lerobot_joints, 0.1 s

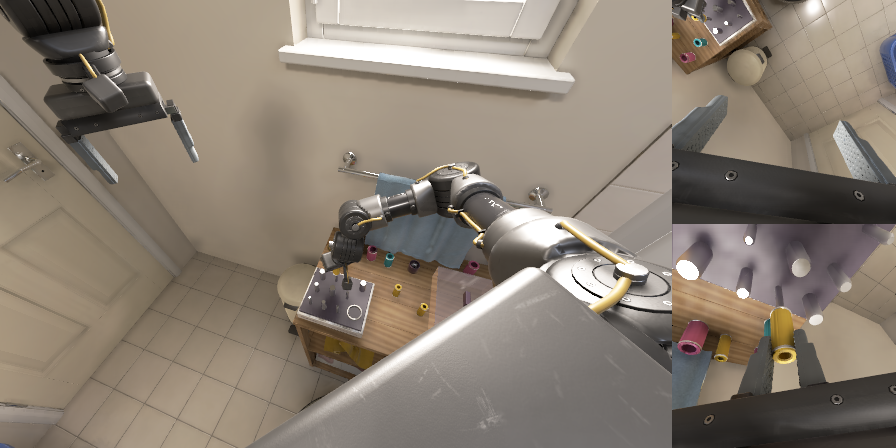R joints 63 36 -98 101 -59 -44 152, 500 -244 156, 34 -3 -94, 11 99 0, 22. L joints 131 0 -118 73 -78 48 158, 557 64 625, 0 0 -100, 0 100 0, 110. Torso joints 873. Base. Camera 119 -38 866, 58 -31 -76, -47 -88 0
{"right_j1.pos": 62.8, "right_j2.pos": 36.5, "right_j3.pos": -98.1, "right_j4.pos": 101.3, "right_j5.pos": -58.8, "right_j6.pos": -44.0, "right_j7.pos": 151.6, "right_grip.pos": 20, "left_j1.pos": 131.3, "left_j2.pos": -0.4, "left_j3.pos": -118.3, "left_j4.pos": 72.6, "left_j5.pos": -77.5, "left_j6.pos": 47.6, "left_j7.pos": 157.7, "left_grip.pos": 100, "t1.pos": 873.4, "forward.pos": 0.0, "left.pos": 0.0, "turn_left.pos": 0.0}

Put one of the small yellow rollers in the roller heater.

{"right_j1.pos": 62.6, "right_j2.pos": 36.5, "right_j3.pos": -98.2, "right_j4.pos": 101.2, "right_j5.pos": -58.6, "right_j6.pos": -44.1, "right_j7.pos": 151.4, "right_grip.pos": 0, "left_j1.pos": 131.3, "left_j2.pos": -0.4, "left_j3.pos": -118.3, "left_j4.pos": 72.6, "left_j5.pos": -77.5, "left_j6.pos": 47.6, "left_j7.pos": 157.6, "left_grip.pos": 100, "t1.pos": 873.3, "forward.pos": -0.1, "left.pos": 0.0, "turn_left.pos": 0.0}
